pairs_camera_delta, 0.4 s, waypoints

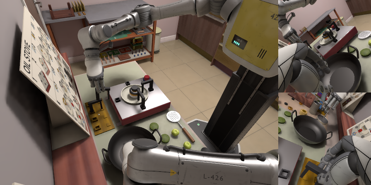R -178 -21 773, -2 72 70, 19 69 -70, 7, tips 17 38 134, 25 61 135, 7 61 135, -12 46 60. L -5 224 547, -4 57 82, 17 81 -55, 26, tips 15 -30 134, 26 -72 136, 7 -72 135, -11 -43 71. Base. Camera 699, 1 -72 -69

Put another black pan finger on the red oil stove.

R: position x=+42 y=-43 z=+27 rotation rx=-0.4 ry=+19.3 rz=+18.5 grip=-7 thumb thumb_x=+0 thumb_y=+19 thumb_z=-7 index index_x=-2 index_y=-9 index_z=-3 middle middle_x=-1 middle_y=-9 middle_z=-4 ring ring_x=+0 ring_y=+0 ring_z=+0 | L: position x=+0 y=-1 z=+1 rotation rx=-0.1 ry=+0.0 rz=+0.0 grip=+1 thumb thumb_x=+0 thumb_y=+0 thumb_z=+0 index index_x=+0 index_y=-1 index_z=+0 ring ring_x=+0 ring_y=-1 ring_z=+0 | base forward=+0 left=+0 turn_left=+0.0
